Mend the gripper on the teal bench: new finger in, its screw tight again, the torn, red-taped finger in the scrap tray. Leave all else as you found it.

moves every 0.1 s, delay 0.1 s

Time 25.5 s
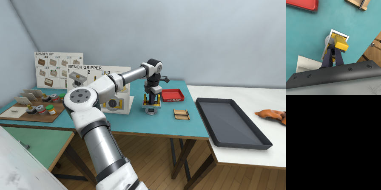C538 R517612375500600500553500415012e457557308

R500500499500445500500
R500500499500444500500
R500500499500443501500
R500500499500443501500e503493499
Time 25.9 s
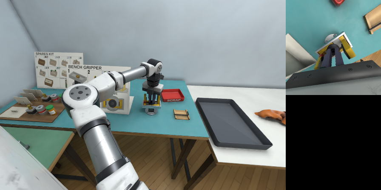C538 R517612375500600500597500475012e459553307

R500500499500443500500e501500501
R500500499500443500500
R500500499500443500500e500499500
R500500499500443501500e500502501
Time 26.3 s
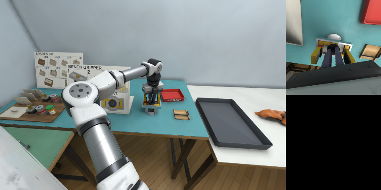C538 R517612375500600500586500552012e459552307

R500500499500443500500
R500500499500443500500e500500500
R500500499500443501500e500503501
R500500499500443501500
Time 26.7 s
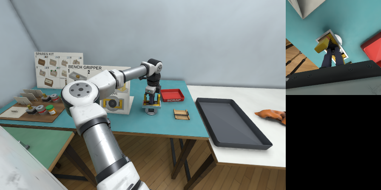C538 R517612375500600500523500597012e459552307

R500500499500443500500
R500500499500447500500
R500500499500465500500
hold
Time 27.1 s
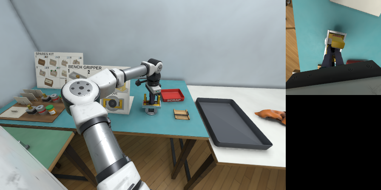C538 R517612375500600500450500587012e460549306

R500500499500497500500
hold
hold
R500500500
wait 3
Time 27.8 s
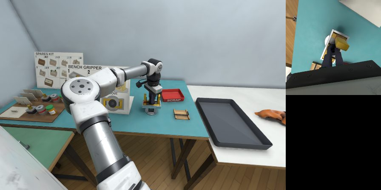C538 R517612375500600500445500584012e460549306

R500500499500499500510
hold
R500500499500503500500
R500501500500510500500
R500500500500528500500
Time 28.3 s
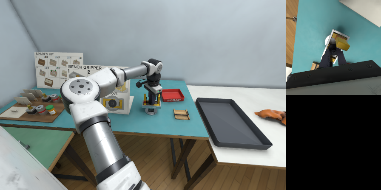C538 R517612375500600500450500586022e460549306

R500500500499546500500
R500500500499556500500
R500501500500558500500
R500501500500558500500
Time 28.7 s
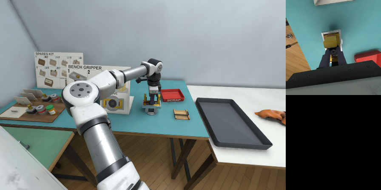C538 R517612375500600500519500598022e459553307

R500500500500559500500
R500500500499559500500e497515503
R500500500499558500500
R501500500499558500500
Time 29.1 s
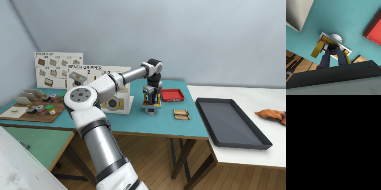C538 R517612375500600500585500552022e458558308

R501500500500559500500
R500500500500559500500
R500500500499558499500
R500500500499558500500
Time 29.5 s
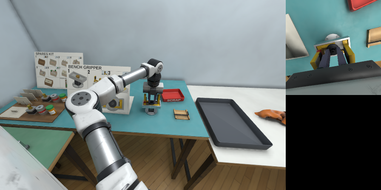C538 R517612375500600500596500472022e457562309

R500501500499558500500
R500500500500559500500
R500500500499559499500
R500500500499559500500e500510502
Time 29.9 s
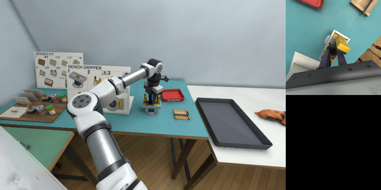C538 R517612375500600500544500410022e457565309

R500500500499558500500
R500500500500558500500
R500500500499558500500
R500500500499559500500
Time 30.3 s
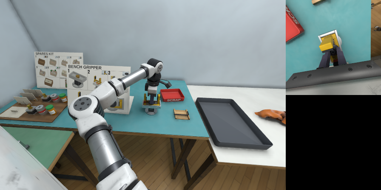C538 R517612375500600500464500407022e457568310

R501500500499559499500
R500500500500558499500
R500500500500558500500
R500501500500559500500
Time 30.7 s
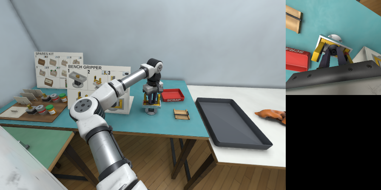C538 R517612375500600500407500464022e457570310

R501500500499559500500e501508502
R500500500499558500500
R500500500500555500478
R500501500500539500500
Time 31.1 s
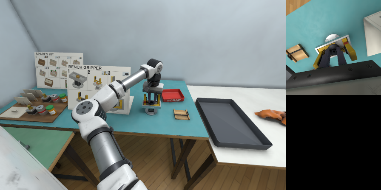C538 R517612375500600500410500543022e457573311

R500500500500521500500
hold
R502500499500498500500
R502500499500477500500
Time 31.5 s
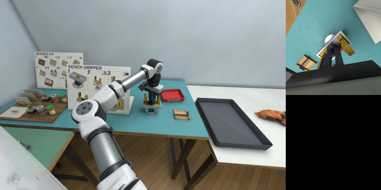C538 R516612375500600500418500558011e457573311

R502500499500457500500
R501500499500446500500
R501500499500444500500
R501500499500443500500
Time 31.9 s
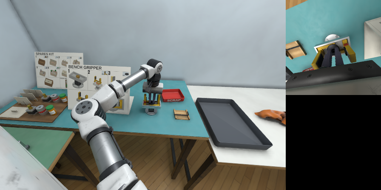C538 R516612375500600500400500495011e457571310

R502500499501443500500
R502500499501443500500
R501500499500443500500
R501500499500443500500
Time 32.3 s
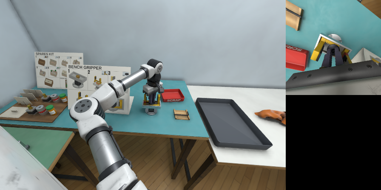C538 R517612375500600500433500426011e457569310

R501500499500443500500
R501500499500443500500
R501500499501443500500
R501500499501443500500
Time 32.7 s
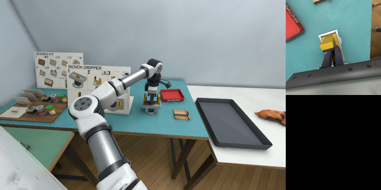C538 R517612375499600500506500400011e457567310

R501499499501443500500
R501499499500443500500
R501499499501443500500
R501499499501443500500
